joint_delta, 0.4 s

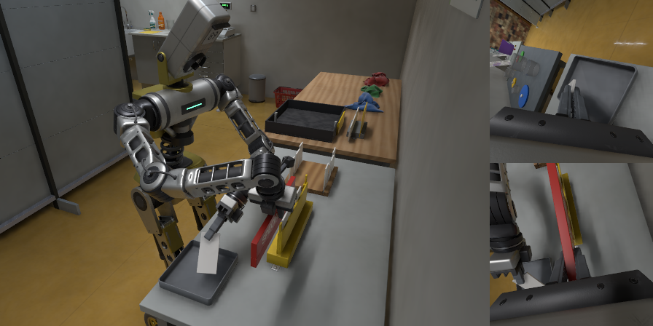R joints 73 25 -46 58 -94 104 -74, 556 -159 230, -11 47 -87, 97 23 0, 14. L joints 48 -3 -67 77 -106 51 -105, 382 -242 116, -8 -83 -56, -34 55 -77, 4. Torso joints 440. Base. Camera 922 -807 777, -52 71 -47, 81 59 1

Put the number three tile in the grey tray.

R500500500500500500500486 L494494497481504491484496
